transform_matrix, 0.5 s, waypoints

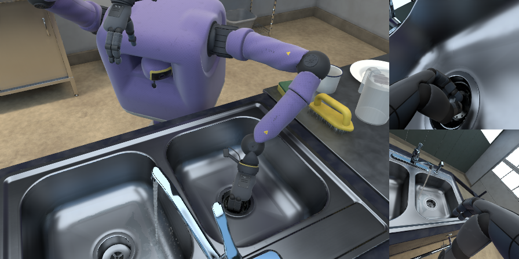R 412 42 636, 0 0 -100, 100 0 0, 83, tips 17 -11 104, 26 92 107, 7 92 107. L 495 418 206, 1 0 -100, -100 -4 -1, 0, tips 17 -34 104, 26 -46 105, 7 -46 105. Camera 1068 487 1027, -70 -26 -67, -34 94 0
right matrix: -0.001 1.000 -0.002 0.412 1.000 0.001 -0.001 0.042 -0.001 -0.002 -1.000 0.636; gripper: 0.083; thumb: 0.017 -0.011 0.104; index: 0.026 0.092 0.107; middle: 0.007 0.092 0.107
left matrix: 0.043 -0.999 0.005 0.495 -0.999 -0.044 -0.003 0.418 0.003 -0.005 -1.000 0.206; gripper: 0.000; thumb: 0.017 -0.034 0.104; index: 0.026 -0.046 0.105; middle: 0.007 -0.046 0.105

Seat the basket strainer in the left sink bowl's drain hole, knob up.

right matrix: 0.000 1.000 -0.002 0.412 1.000 0.000 -0.001 0.041 -0.001 -0.002 -1.000 0.636
left matrix: 0.050 -0.999 0.003 0.495 -0.999 -0.050 -0.002 0.418 0.002 -0.003 -1.000 0.206; thumb: 0.016 -0.045 0.100; index: 0.026 -0.038 0.101; middle: 0.007 -0.043 0.104
